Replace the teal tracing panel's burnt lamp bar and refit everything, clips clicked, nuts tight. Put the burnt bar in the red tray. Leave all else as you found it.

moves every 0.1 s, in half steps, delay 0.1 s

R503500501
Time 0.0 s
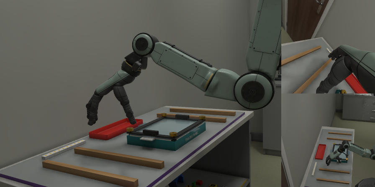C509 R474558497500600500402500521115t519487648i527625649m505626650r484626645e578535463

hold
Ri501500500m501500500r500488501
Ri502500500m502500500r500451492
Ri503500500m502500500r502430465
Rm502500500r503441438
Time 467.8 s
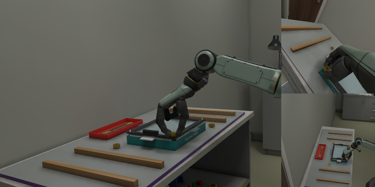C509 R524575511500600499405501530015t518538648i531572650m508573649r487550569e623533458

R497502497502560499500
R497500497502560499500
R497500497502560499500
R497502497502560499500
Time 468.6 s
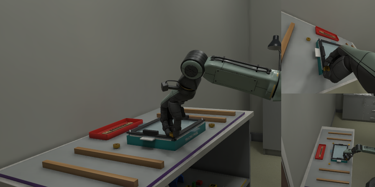C509 R524575511500600500469500595015t519538648i531572650m508573649r487551567e619533453

R496500499499576498500
R496500499499578498500
R496500499501578497500
R496500499501578497500
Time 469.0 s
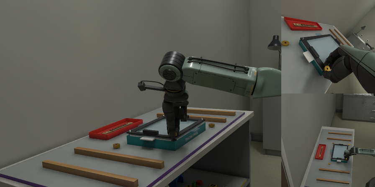C509 R524575511499600500526500597015t518538648i531571649m508573649r487551567e604529455

R497500499499558498500
R497500499499528498500
hold
hold
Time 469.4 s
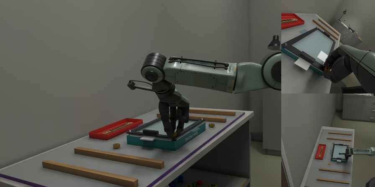C509 R524575511500600501557500582015t518538648i531571649m508573649r487551567e592523458

hold
Rt503508498i499496499m500496499
Rt500499500i500499500m500499500
Ri500501500m500501500
hold
Rt501500500i500501500m500501500
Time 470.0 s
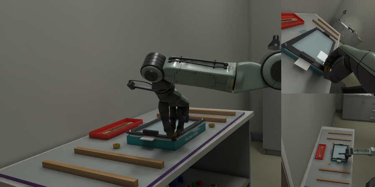C509 R524575511500600500557500582018t518536648i531572650m508575650r487551567e592523459

Rt500499500i500501500m500501500
Rt500495500i500506500m500505500r500500501
Rt501493500i499511499m500508499r500498506
Ri500508500m501508499
Rt501498500m501503500r500499507
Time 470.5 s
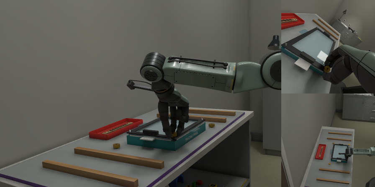C509 R523575511500600500557500582031t518531648i531581649m508581649r487550571e592523459

Ri500500501r500499507
Rm500499501
hold
Rr500500501
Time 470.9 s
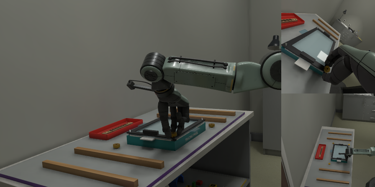C509 R523575511500600500557500582033t519530648i531582650m508583650r487548579e592523459

Rr500500501
R499500498500486500500t501499501i500499500m500499500
R499500498500460500500t501504500i500496499m500497499r500500499
R501500497500442500500t500500501i500499500m500499500r500500501
R501500497500438500500t500501500r500500501
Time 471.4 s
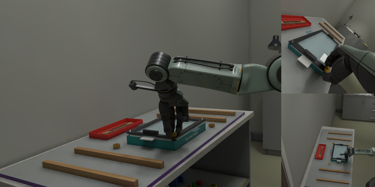C509 R523575511500600500540500592030t520531648i531580650m508581649r487548579e596525457

R501502497501438502500r500500501
R499502498501438502500
R499502498501438502500
R501502496501438502500
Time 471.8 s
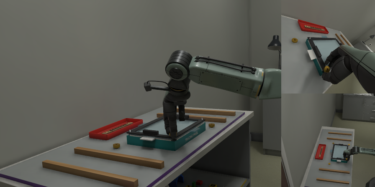C509 R523574511501600500493500600031t520531649i531581650m508581650r487548580e609530455

R501502497501452502500
R499500498501476502500
hold
hold
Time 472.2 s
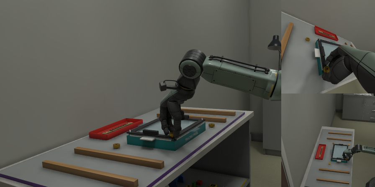C509 R524574511500600500465500594031t520531649i531581650m508581650r487548580e617533454

hold
R501502497500502500500t500503500i500496500m500496500
R501502497500504500500t500505500i500494500m500495500
R499502498500506500500i500494500m500495500
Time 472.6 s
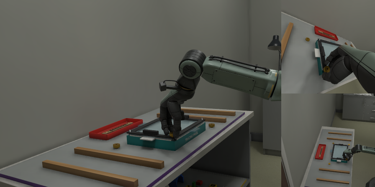C509 R524574511500600500466500594027t520533649i531579650m508579650r487548580e617533453

R497502499500506500500t500504500i500495500m500495500
R497502499500510500500t500504500m500496500
R499502498500520500500t500502499i500498499m500499499
R499504498500542500500t501509497i499496498m499496497r500500497
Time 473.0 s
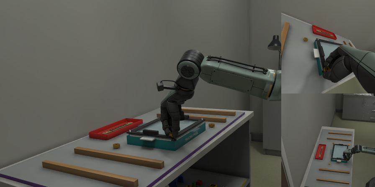C509 R523574511500600500473500596019t519536649i531573650m508575650r487548580e616532454

R497504499499564498500t502515495i499493497m499493496r500500496
R497502499501572497500t502516495i499493498m499493497
R497500499501574497500t504515496i499493498m500493498r500500496
R498500501499576498500
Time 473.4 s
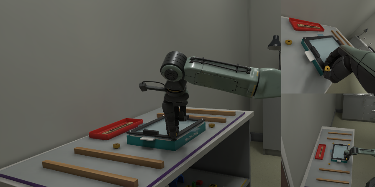C509 R523575511500600500519500598015t517539647i531571649m507574649r487548576e606529455

R500500500500570500500r500500497
R500500500499544498500r500501497
R499500498499516498500
Rt506515496r500501497
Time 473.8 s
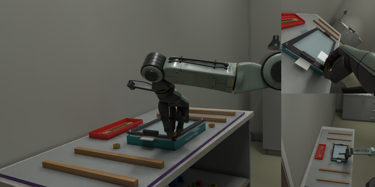C509 R523575511500600500557500582015t517539648i531571649m508574649r487549572e592523458

hold
Ri498493498r500501497
hold
hold
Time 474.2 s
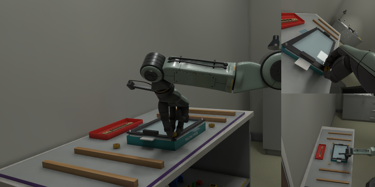C509 R523575511500600500557500582015t517539648i531571649m508575649r487550569e592523459

Rt507514496r500502499
hold
hold
Rt503508498i499496499m500496499r500499500
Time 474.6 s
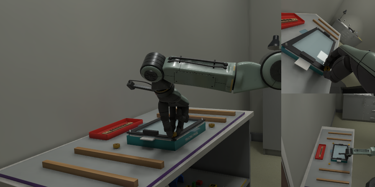C509 R523575511500600500557500582015t518539648i531572650m508574649r487552567e592523459

Rt499500500i500499500m500501500
Ri500501500
Rt500499500m500501500
Ri500501500m500501500
Rt501499500i500501500m500501500
Rt501495500i500506500m500505500r500500501
Rt502493500i499510500m500507500r500498506
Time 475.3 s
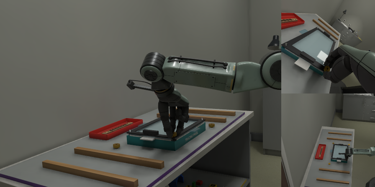C509 R523575511500600500557500582020t517536648i531574650m508577650r487551567e592523459

Rm500505500r500497508
Rt501497500i500504500r500498508
Rr500500506
hold
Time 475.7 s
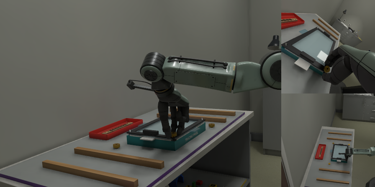C509 R523575511500600500557500582034t519530648i531583650m508583650r487548575e592523459

Rr500500502
Rr500500501
Rr500500501
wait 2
R499480498
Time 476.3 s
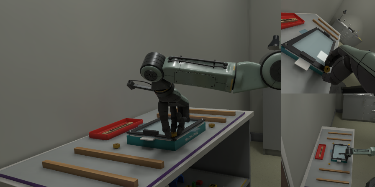C509 R523575511500600500557500582034t519529648i531583650m508583650r487549580e592523459

R503462503500494500500
R518468524500474500500
R538484547500456500500
R549492562500446500500
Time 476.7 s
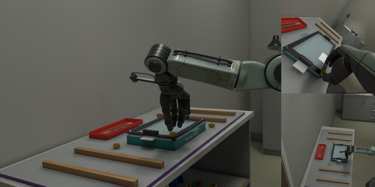C509 R526568515500600500546500589034t519529648i531583650m508583650r487549580e595524459

R553498569502442499500
R554502571503442501500
R554502571503442501500
R551502570503444501500
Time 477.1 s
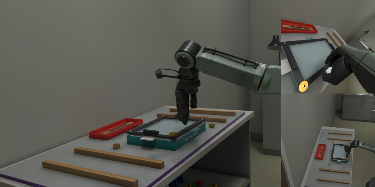C509 R538568531500600499504501600034t519529648i531583650m508583650r487549580e612531459

R550502566501446502500
R547502563501448502500
R545500561503452501500
R546502561503452501500
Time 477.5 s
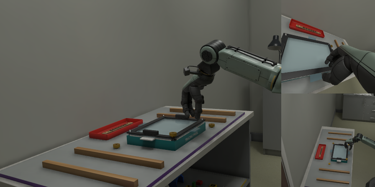C509 R548568545500600499463501593034t519529648i531583650m508583650r487549580e623533460

R546502559503452501500
R544500560501452502500
R544500560500452500500
R545502561502452499500
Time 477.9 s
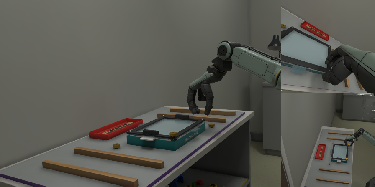C509 R558568559500600499432500573034t519529648i531583650m508583650r487549580e626532466

R546502561502452499500
R549502562500448500500
R540518554500446500500
R526542536500444500500
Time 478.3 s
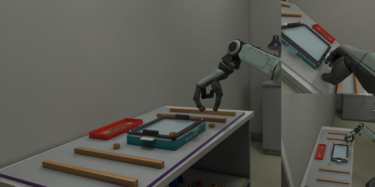C509 R568568573500600500409500542034t519529648i531583650m508583650r487549580e626528481

R514554517500452500500
R506548505502464499500
R501532497502478499500
hold
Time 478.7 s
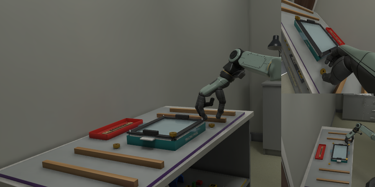C509 R571579577500600500401500510034t519529648i531583650m508583650r487549580e625522493

hold
R499500498500500500500
hold
hold
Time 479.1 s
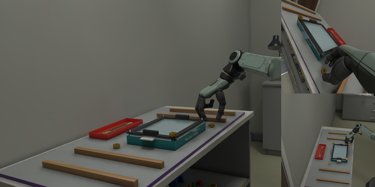C509 R571580576500600500400500508034t519529648i531583650m508583650r487549580e625522495

R499510498t501499500
R500520500t501504500i499498500m500498500r500500499
R498524501t501500500i500499500m500499500r500499500
R499522498t500502500i500499500m500499500r500499500
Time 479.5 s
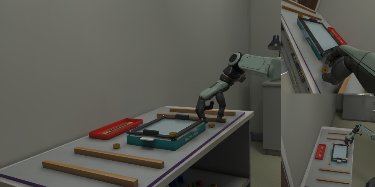C509 R571582577500600500400500508032t520531648i531582650m508582650r487549579e625521495

R499522496t501508499i500495499m500496499r500500498
R501518496t500500501i500499500m500499500r500501500
R499510498i500501500m500501500
Rt499496501
